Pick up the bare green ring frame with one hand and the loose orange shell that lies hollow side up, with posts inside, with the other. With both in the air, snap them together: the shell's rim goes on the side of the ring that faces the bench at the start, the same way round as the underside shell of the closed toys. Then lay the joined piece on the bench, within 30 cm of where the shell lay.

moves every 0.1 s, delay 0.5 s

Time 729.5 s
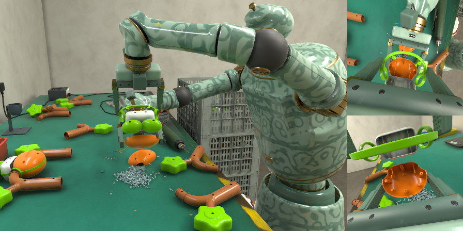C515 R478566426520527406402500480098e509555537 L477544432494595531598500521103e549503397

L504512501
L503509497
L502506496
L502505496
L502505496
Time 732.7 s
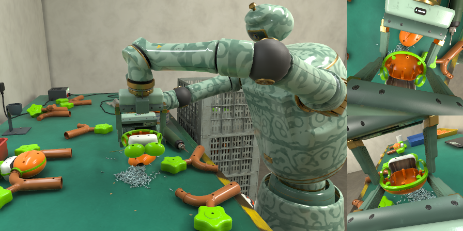C515 R478566426520526405402500480098e509556537 L479561427495598520598500521103e550508393

L501512502
L501513502
L501514502
R502491499498500500490 L501514502
L501514502
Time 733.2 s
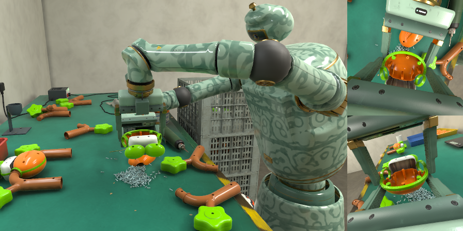C515 R478566426520526406402500480092e509556537 L478561428495598522598500521103e550509392

R502488498 L501514502
hold
hold
hold
L502506501
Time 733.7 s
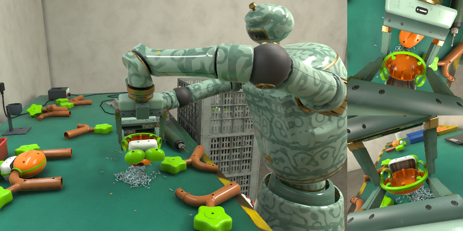C515 R478569426519529406402500480091e509556537 L478564428495597522598500521103e549510392

L502501500499500500500
R502488498 L502496500
L501493500498501500500
L501494500
L501495500
R501500500500499500500 L501497500500500500500
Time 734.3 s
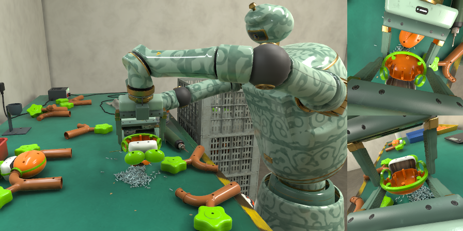C515 R478568426519529406402500480091e509555537 L478564428495598521598500521103e550510392

hold
hold
R501501500501500500519
hold
L501498500
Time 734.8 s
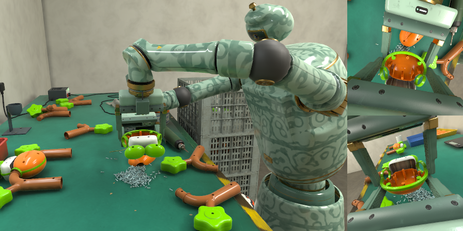C515 R478566426519526405402500480091e509556537 L478561427495598519598501521103e550509393

R501499501
R500498502 L501499499
R499497508 L501499490
R498494515 L500500479500499500500
R497489522 L498502467501498500500
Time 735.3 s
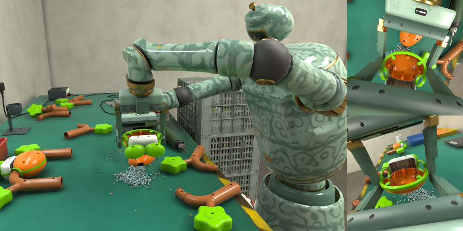C515 R478566426519526406402500480110e509555537 L479561427495598519598501521103e550509393

R495484525 L495504459501496500500
R496484522 L491509456502495501500
R498485516 L487515458502495501500
R499487510 L484523464501495501500
R499490506 L484529472501495501500e487528507
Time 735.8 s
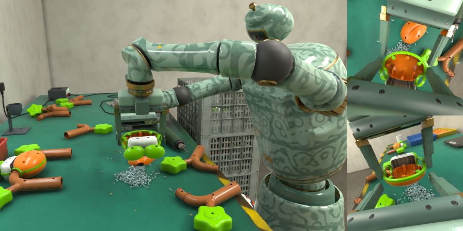C515 R477565429519527406402500480110e508555540 L478561423495598519598501521103e550509391

R500494503 L489530482e491528504
L494528491500498501500
L498520498
L500511500
L501506501
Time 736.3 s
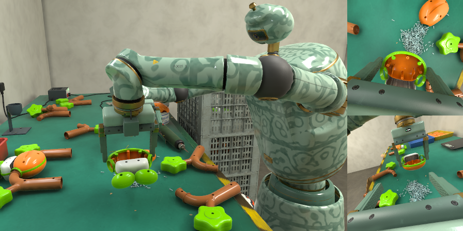C515 R475557439519527406402500480110e506552550 L472569400493597523595500530103e548521390

L500504501
hold
hold
L501502500
hold
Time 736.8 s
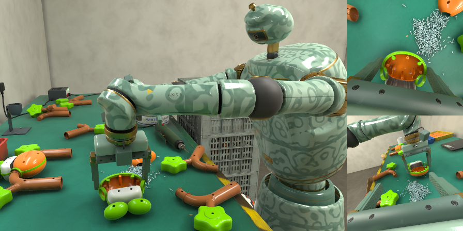C515 R475556439519527406402500480110e506552550 L469580397491597523594501533103e547527390

hold
L500502501500500500510
hold
hold
L501499500
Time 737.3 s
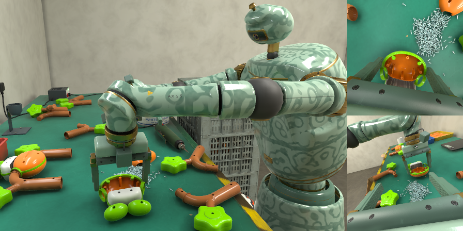C515 R475556439519527406402500480110e506552550 L469581397491597523594501533103e546527390

L502497500
L503492501
L504484502
L507471503
L510462504
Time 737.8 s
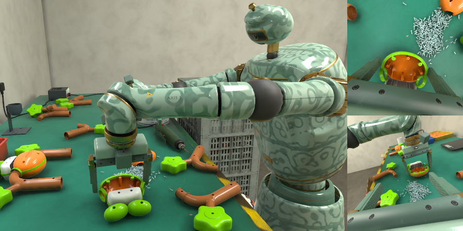C515 R475556439519527406402500480110e506552550 L469582397491597523594501533110e546528390

L511460504
L509466504
L505479502
hold
hold
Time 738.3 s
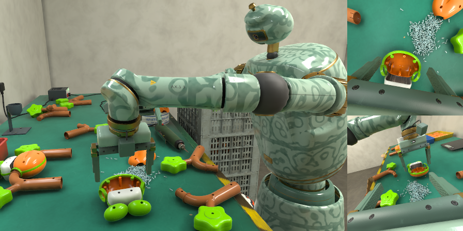C515 R475556439519527406402500480110e506552550 L471573397491597523594501533110e548524388

L501500501
hold
hold
hold
hold
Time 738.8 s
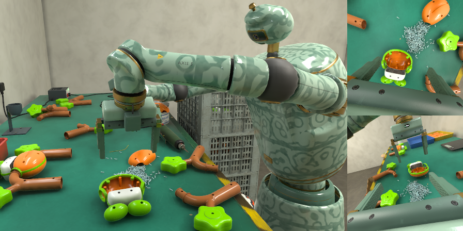C515 R475556439519527406402500480110e506552550 L474562399491597523594501533110e551517386

hold
hold
hold
hold
hold
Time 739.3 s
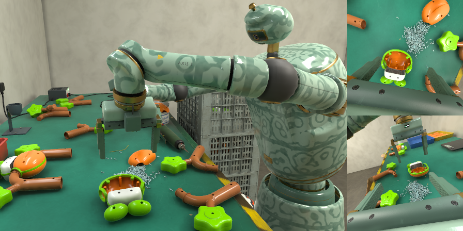C515 R475556439519527406402500480110e506552550 L474562399491597523594501533110e551517386

hold
hold
hold
hold
hold
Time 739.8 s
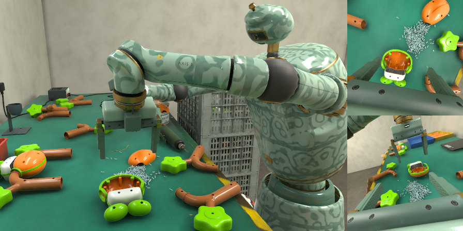C515 R475556439519527406402500480110e506552550 L474562399491597523594501533110e551517386

done
